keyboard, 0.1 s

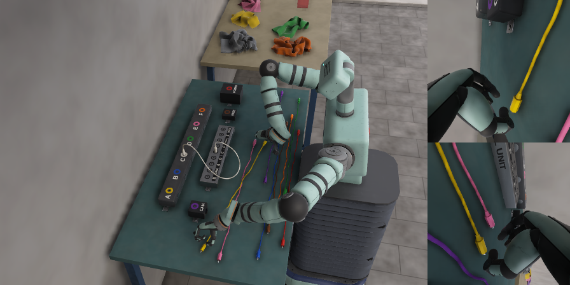R 176 1382 1454, 24 82 53, -89 -3 45, 11, tips 15 23 91, 14 56 92, 5 36 62. L -114 1384 884, -28 82 -50, 89 3 -45, 12, tips 14 -23 90, 14 -56 92, 5 -37 62. Base. Camera 2275, -4 69 72, 100 5 0

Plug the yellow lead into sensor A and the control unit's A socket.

R> d1 f9 x1 L> d1 f8 e1 x1
